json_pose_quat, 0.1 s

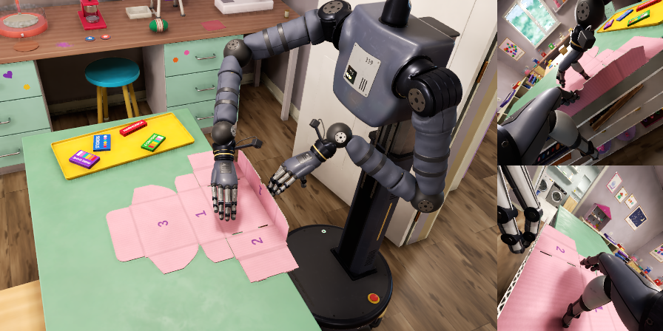R 529 54 881, 11 31 -95, 31 89 32, 96, tips 14 -14 122, 21 106 124, 4 106 125, -13 107 122, -28 104 102. L 345 63 913, 16 -1 -99, -99 6 -16, 96, tips 15 12 123, 21 -106 124, 4 -107 126, -12 -107 121, -28 -104 102. Base. Camera 941 919 1853, -36 -67 -64, -91 42 7
{"right": {"position": [0.529, 0.054, 0.881], "rotation": [0.028, 0.163, 0.973, 0.162], "gripper": 0.096, "thumb": [0.014, -0.014, 0.122], "index": [0.021, 0.106, 0.124], "middle": [0.004, 0.106, 0.125], "ring": [-0.013, 0.107, 0.122], "little": [-0.028, 0.104, 0.102]}, "left": {"position": [0.345, 0.063, 0.913], "rotation": [0.053, -0.685, 0.724, -0.058], "gripper": 0.096, "thumb": [0.015, 0.012, 0.123], "index": [0.021, -0.106, 0.124], "middle": [0.004, -0.107, 0.126], "ring": [-0.012, -0.107, 0.121], "little": [-0.028, -0.104, 0.102]}, "base": [0.000, 0.000, 0.000]}

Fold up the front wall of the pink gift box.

{"right": {"position": [0.527, 0.053, 0.873], "rotation": [0.027, 0.162, 0.972, 0.168], "thumb": [0.015, -0.016, 0.121]}, "left": {"position": [0.338, 0.062, 0.912], "rotation": [0.052, -0.685, 0.724, -0.055], "middle": [0.005, -0.107, 0.126]}}
